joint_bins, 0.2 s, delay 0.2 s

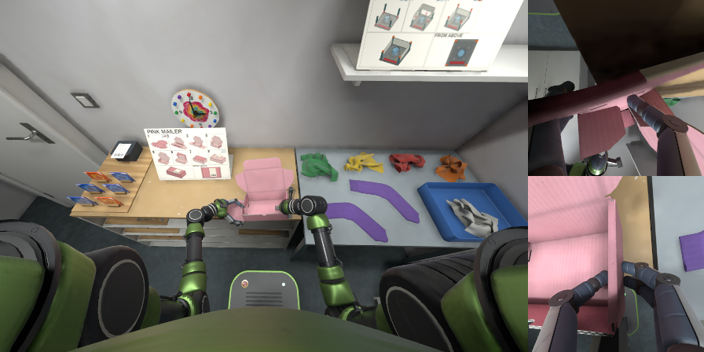R joints -10 -14 117 36 -78 93, 441 -104 892, 34 -1 -94, -1 -100 0, 13, tips 0 -16 144, 12 14 146, -12 15 145. L joints 16 -11 88 73 -54 149, 450 120 827, 9 -81 -58, 99 3 12, 65, tips 0 24 146, 12 -65 148, -12 -51 146. Torso joints 693. Base. Camera 102 1 1687, 55 1 -83, 1 -100 0

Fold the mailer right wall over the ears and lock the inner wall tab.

128 126 128 129 131 126 1 128 128 128 128 128 128 128 128 128 136 124 143 121 117 138 51 128 128 128 128 128 128 128 128 128 128 128 128 128
